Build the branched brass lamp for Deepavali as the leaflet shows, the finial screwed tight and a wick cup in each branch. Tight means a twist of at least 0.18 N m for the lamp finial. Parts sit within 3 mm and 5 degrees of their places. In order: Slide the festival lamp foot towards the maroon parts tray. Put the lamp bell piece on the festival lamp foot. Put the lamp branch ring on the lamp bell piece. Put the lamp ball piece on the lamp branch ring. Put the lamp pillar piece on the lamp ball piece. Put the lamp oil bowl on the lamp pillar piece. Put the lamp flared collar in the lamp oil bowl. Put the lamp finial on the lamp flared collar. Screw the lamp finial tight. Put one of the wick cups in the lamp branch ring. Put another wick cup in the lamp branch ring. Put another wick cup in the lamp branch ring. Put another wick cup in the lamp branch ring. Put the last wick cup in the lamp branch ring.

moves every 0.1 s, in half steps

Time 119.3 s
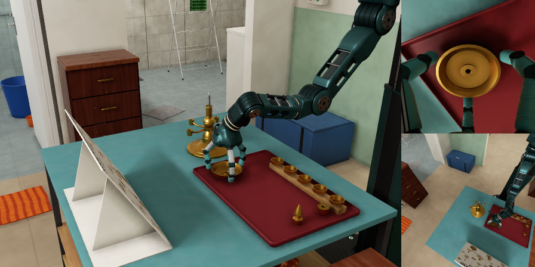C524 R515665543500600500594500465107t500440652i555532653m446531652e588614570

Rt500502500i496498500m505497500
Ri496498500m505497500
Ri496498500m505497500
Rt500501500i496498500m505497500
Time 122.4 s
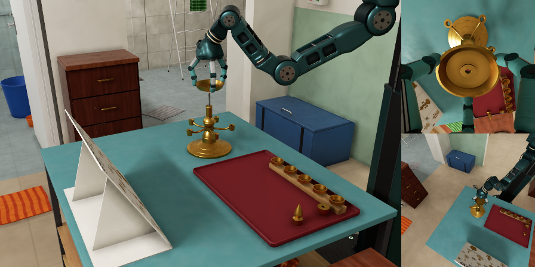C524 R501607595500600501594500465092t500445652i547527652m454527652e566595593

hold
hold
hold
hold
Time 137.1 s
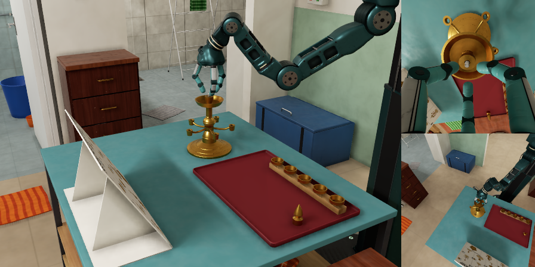C524 R503612592498600497595501469035t500474652i522513652m477513652e569600593

R545512403502482500500t500499501i502501501m499501501
R553524391502478500500
R554530387500478500500
R556534387500478498500
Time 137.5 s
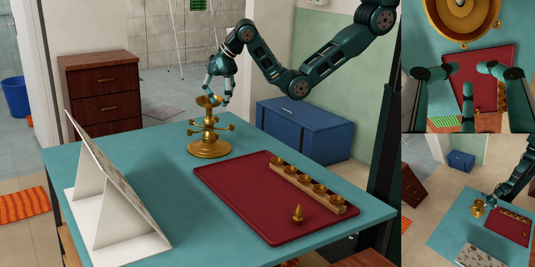C524 R513616570498600498598502482036t500474653i523513652m477513652e575606581

R556536387500476498500t500499500
R557536389502476500500
R557536389500478500500
R558536386500478500500
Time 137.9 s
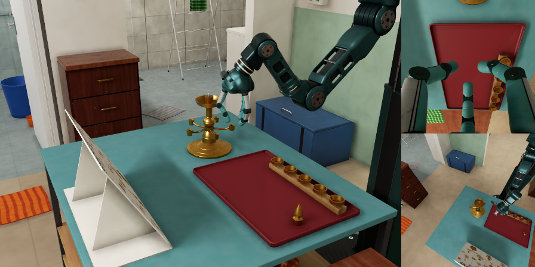C524 R524623547498600499600502499038t500473653i523514653m476514652e585611570

R558538386500478498500
R557538389500476498500
R557538389500476500500
R557536389500478500500
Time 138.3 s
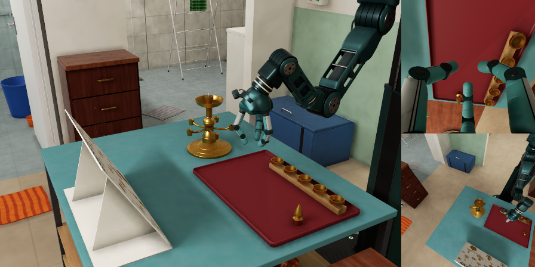C524 R536631524499600500599501516038t500473653i523514653m476514652e594613561

R559536388500478500500
R557536389500478500500
R557538389500478500500
R555540391500478500500
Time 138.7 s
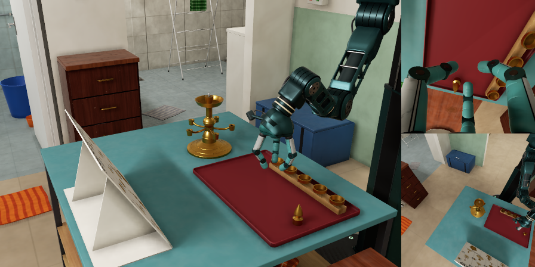C524 R548639500499600501595501531038t500473653i523514653m476514652e601612552

R554540395498478500500
R546538413498482498500
R536536430498486498500
R527536448498490500500
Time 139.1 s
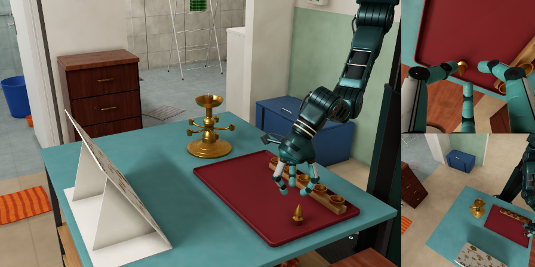C524 R557647482500600501590500543038t500473653i523514653m476514652e606607544

R519532463498492500500
R509520480
R503506493498498500500
hold
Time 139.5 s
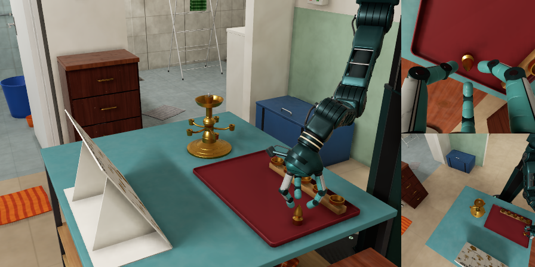C524 R560652476500600500589500547038t500473653i523514653m476514652e607606541

hold
R500522500
R500544500
R500552500
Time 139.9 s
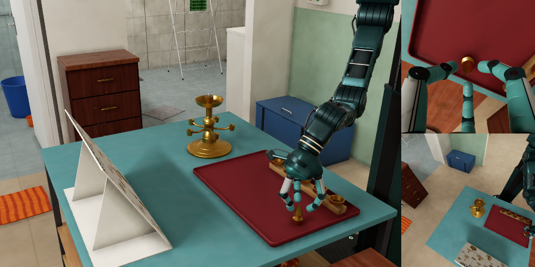C524 R560656477500600500588500547038t500473653i523514653m476514652e608607542

R498546500
R498542500
R500538502
R500522500
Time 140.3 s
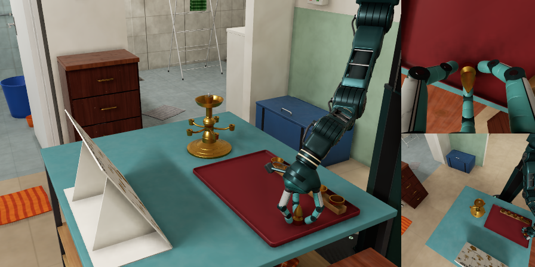C524 R560665477500600500588500547038t500473653i523514653m476514652e608607542

R500508500
hold
Rt500503500i497498500m502499500
Rt500506500i495497500m504498500
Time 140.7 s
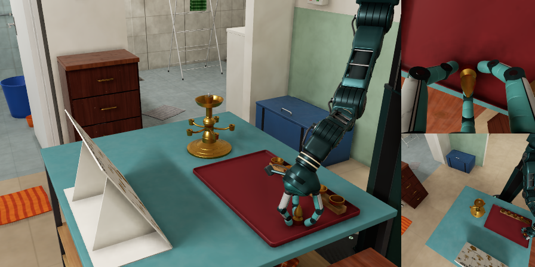C524 R560666476500600500588500547036t500474653i522513653m477513652e608607543

hold
Rt500506500i495497500m504497500
Rt500506500i495497500m504497500
Rt500505500i495497500m504497500
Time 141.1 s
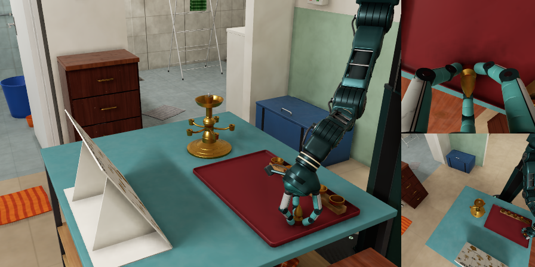C524 R560666476500600500588500547024t500480653i517510653m482511653e608607543

Rt500500499i499499500m504497500
Rt500506497i492496496m506496497
Rt500516492i481489488m518490489
Rt500525487i472483480m527485481
R500500500t500520490i477487485m522487486
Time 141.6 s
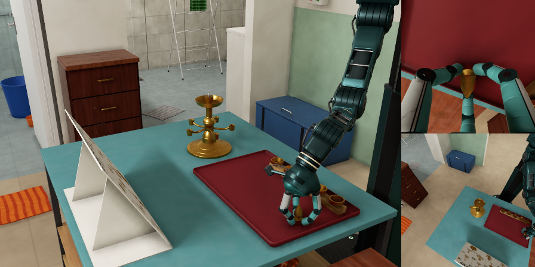C524 R560666477500600500588500547020t500482652i515509652m484510652e608607543

Ri478487486m521488487
hold
hold
R500496500
R500484500e500484500
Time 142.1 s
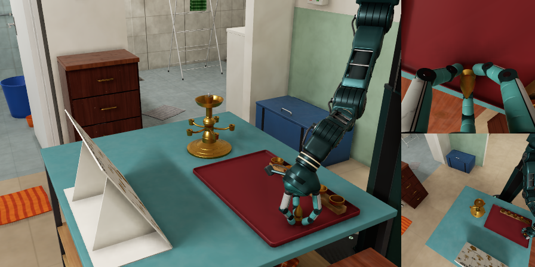C524 R560666477500600500588500547020t500482652i515509652m483510652e608607543

R500468500e500466500
R500452500e500454498
R500442502t500520490i477486486m523486486e500454500
R500440502t500523488i474485483m525485483e500454500
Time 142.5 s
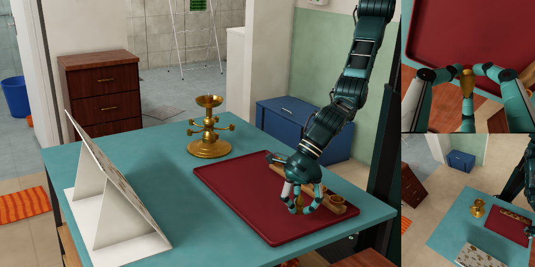C524 R560655476500600500588500547020t500482652i515509652m483510652e608600543

R500446502t500524487i473484481m527484481e500452500
R500452500t500526485i471482478m529482478e500452498
R500454500e500452498
R500454500m529482479e500452498
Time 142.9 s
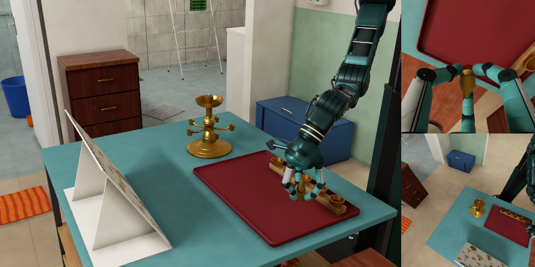C524 R560646477500600500588500547020t500482652i515509652m484509652e608590543

R500456500i471483479m529482479e500452498
R500464500e500454498
R500480500e500470500
hold
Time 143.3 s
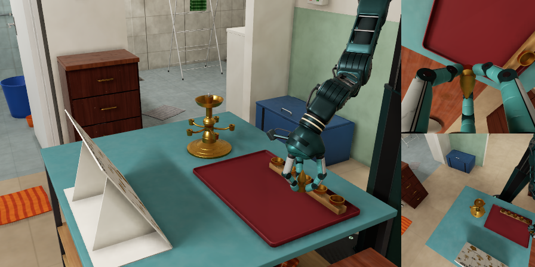C524 R560640477500600500588500547020t500482652i515509652m484509652e608581542

hold
hold
hold
R499496504i471482479m529482478
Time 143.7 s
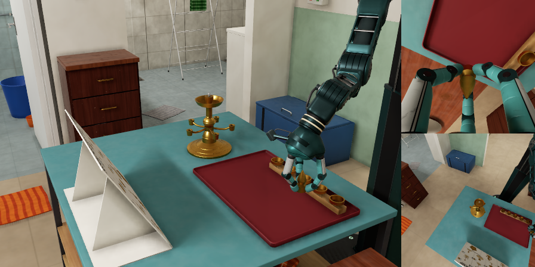C524 R560640476500600500588500547020t500482652i515509652m484509652e608581542

R491490523500504500500i471482479m529482478
R480484543500508500500i471482479m529482478
R470482561500510500500i472482479m529482478
R464478570500512500500i472482479m529482478
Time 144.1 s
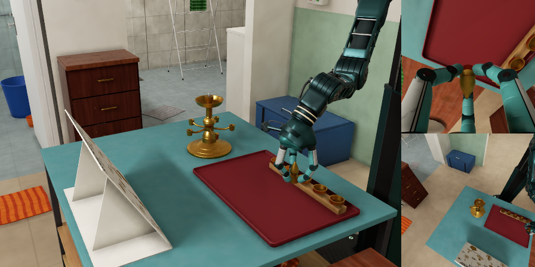C524 R555637486500600500591501542020t500482652i515509652m484509652e607586548

R458474587502516500500i472482479m529482478
R450468600502520500500i472482479m529481478
R445466611502522498500i472482479m529481478
R442466614500522498500i472482479m529481478
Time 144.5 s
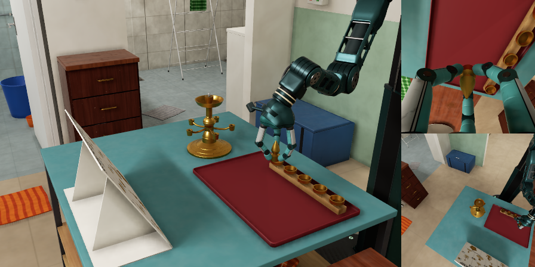C524 R545631506500600500596500528020t500482652i515509652m484509652e604592558

R442464616500522500500i472482479m529481478
R442464616502522500500i472482479m529481478
R444464615502522500500i472482479m529481478
R442466616502520500500i472482479m529481478
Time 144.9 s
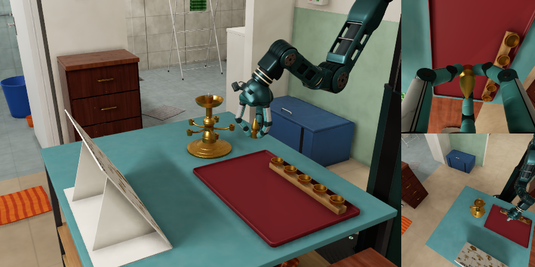C524 R533624530500600499599500513020t500482652i515509652m484509652e599594568

R444466615502520500500i472482479m529481478
R442464614502522500500i472482479m529481478
R442462614500522500500i472482479m529481478
R442464616500522500500i472482479m529481478
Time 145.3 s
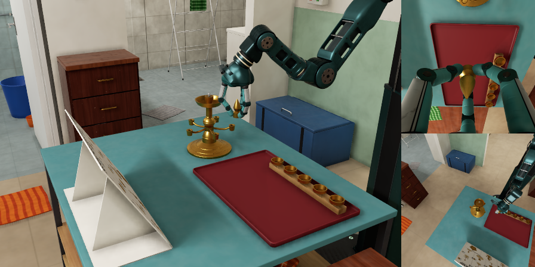C524 R521617554500600499600500498020t500482652i515509652m484509652e592593576

R444466615502522500500i472482479m529481478
R444466615502522502500i472482479m529481478
R446468613502522502500i472482479m528481478
R445470611500520500500i472482479m528481478
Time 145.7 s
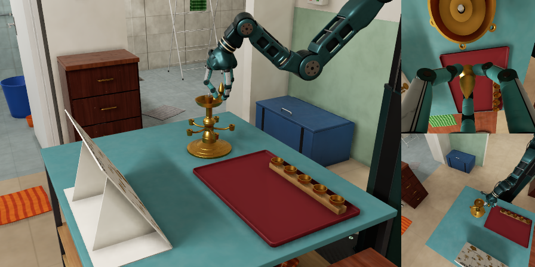C524 R510610578500600500598500482020t500482652i515509652m484509652e583589586

R452476598500518500500i472482479m528481478
R459486583500516500500i472482479m528481478
R469498563502512502500i472482480m528481479
R477506548502510502500i472482480m528481479
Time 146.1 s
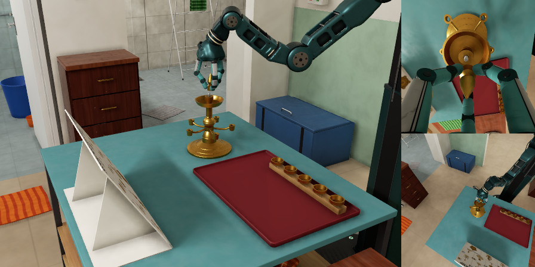C524 R502608594500600500596500472020t500482652i515509652m484509652e576583594

R488506526i472482480m528480478
Ri472482480m528480478
Ri472482479m528480478
Ri472482479m528480478
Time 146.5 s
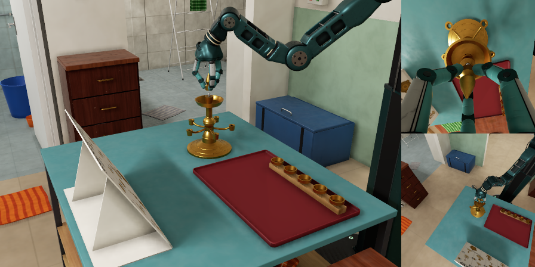C524 R501609596500600500596500471020t500482652i515509652m484509652e576583595

Ri472482480m528480478
Ri472482480m528480478
R500504500i472482480m528480478
R502510500501500504500i472482480m528480478
R502516500i472482480m528480478
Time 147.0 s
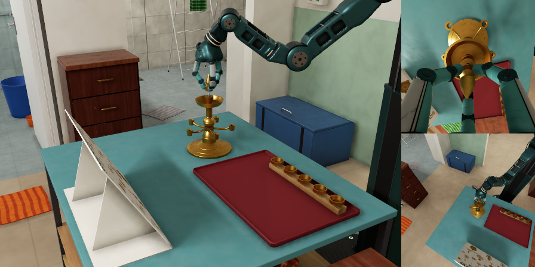C524 R501610596499600501596501471020t500482652i515509652m484509652e576584595

R502516500i472482480m528480478
R500516500498500502500i472482480m528480478
R500514500i472482480m528480478
R500508500i472482480m528480478
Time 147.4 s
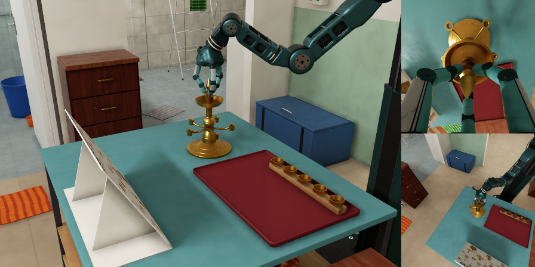C524 R501614596497600500596502471020t500482652i515509652m484509652e578586595

R500502500i473482480m528480478
Ri472482480m528480478
Ri473482480m528480478
Ri473482480m528480478
R500502500500502498500t500514494i485490492m515489491
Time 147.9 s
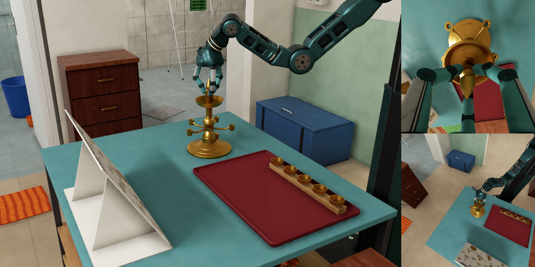C524 R501614596497600500596503471020t500482652i515509652m484509652e578586595

R500502498499502496500t500499500i499500500m501500500
R500502498499524494500i500500501m500500501
R500502498499564496500i499500500m501500500
R500502498500596498500
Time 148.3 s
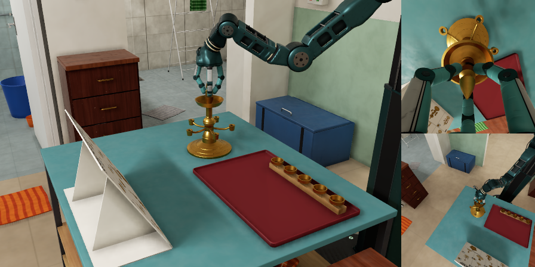C524 R501614596500600499583500444024t500479653i516509653m482510653e576583594

R498500498500608500500t500502499
R498500498500610500500i498499499
R500500498502610500500t500503499i498499498
R500500498502608500500i497498498m502499498
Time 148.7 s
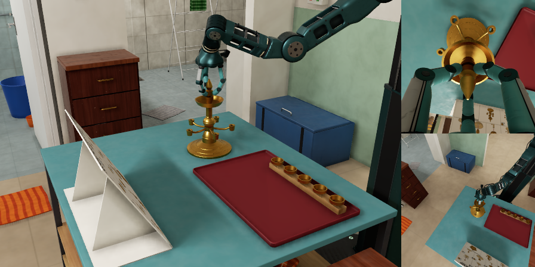C524 R501614596499600500520500402024t500480652i517510653m482510653e569574589

R498500498502608500500m503498498
R498498500500584500500t500497499i503502498m497502498
R500496500500544500500t500494499i505503498m495503499
R500498500500488500500t500493500i506503499m494504500
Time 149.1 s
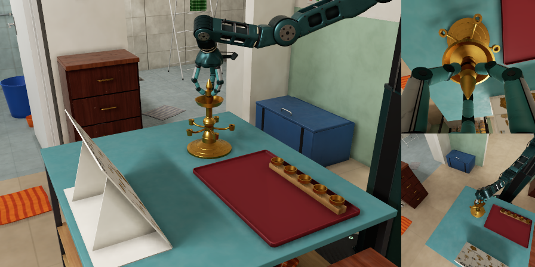C524 R501614596499600500473500404030t500476652i520511651m479512651e562560588

R500500500500434498500t500496500m496502501
R502502500500400498500t500499501i502501502m499501502
R502500500500388500500
R502500500500384502500
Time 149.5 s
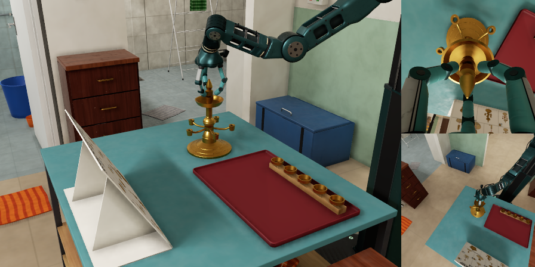C524 R501614595500600500541500409037t500474653i523513653m477513653e569574589

R500500502500384502500
R500500502500384500500
R500500502500384500500
R500500502500404502500t500506500i495497500m505497500
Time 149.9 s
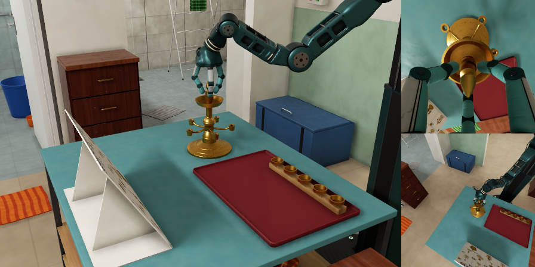C524 R501614596500600500595500468036t500474653i523513653m477513653e577584594

R500500502500450502500
R502500502498506500500t500506500i495497500m505497500
R500500500498564498500t500505498i493496497m507496497
R500500498500602498500t500511495i487492493m513492493
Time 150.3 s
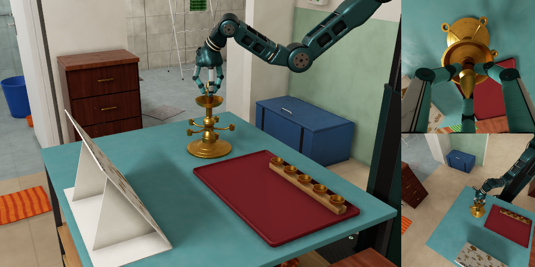C524 R501614596500600499589499454023t500480653i517510652m483510652e577584595

R500500498502616500500t500501500i499500500m501499500
R500498498502616500500t500501500
R500498500500616500500t500502499i498499499m502499499
R500500500500616500500t500506497i493496496m507496496
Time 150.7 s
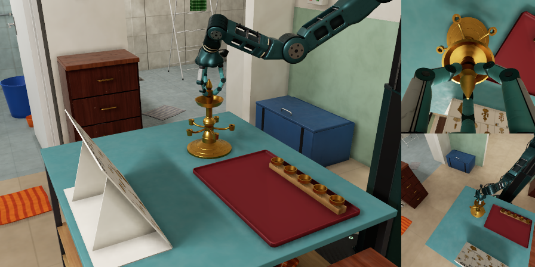C524 R501614596499600499526499403024t500480653i517510652m483510653e570575589

R500500500502612498500
R498498500502596498500t500505498i494496497m506497497
R500498500502556500500t500507497i491495496m508495496
Rt500509496i488493494m510494495
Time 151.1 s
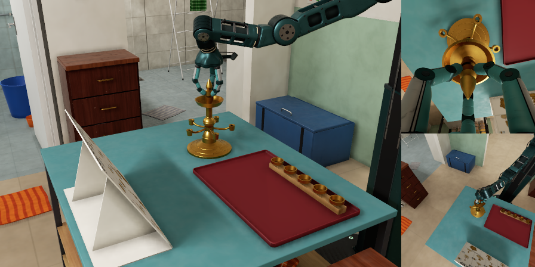C524 R501614596499600501472500404022t500480652i517510652m484509652e562560588

R500498500500502500500
hold
hold
Rt500506498i493496497m507496497
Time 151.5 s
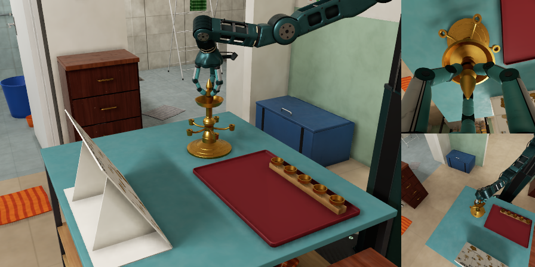C524 R501614596500600500472500404022t500481652i517510652m484509652e562559588

R500498500500490500500t500501499i498499499m502499499
R500498500500454500500t500499500i501500500m499500500
R500500500498416500500t500498500i501501500m499501500
R502500500500392500500t500498500i501501500m498501500
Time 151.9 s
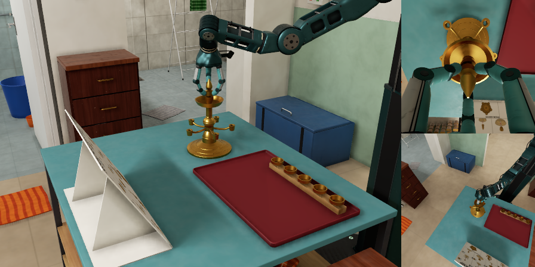C524 R501614596500600499512499401026t500478652i518511652m483510652e565567588

R502500502500386502500t500498500i502501500m497501500
R502500500500384502500t500497500i503502500m497502500
R502500502500384500500m497502500
R500500502500382500500t500498500
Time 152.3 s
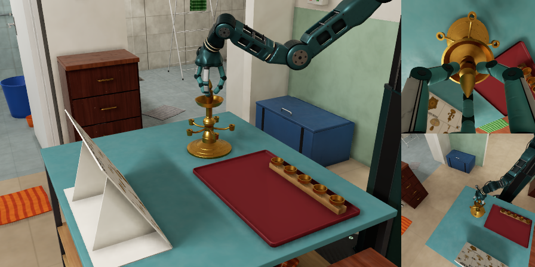C524 R501614596500600500581499441032t500475652i521512652m480512652e575581592

R501502504500388500500t500502500i498499500m501500501
R500502502500426502500t500505500i496498500m503498501
R500500500500476502500
R500500500498538500500t500502499i497498499m503498499
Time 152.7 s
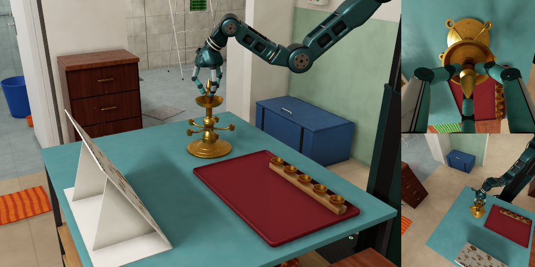C524 R501614596500600500597500477026t500479652i518510652m481511653e578585596

R502500500498586498500t500508497i489494495m511493495
R500500498500612498500t500514494i483490491m518490490
R500500498502616500500t500515493i482490490m518489489
R500500498502616500500t500513494i483490491m516491491
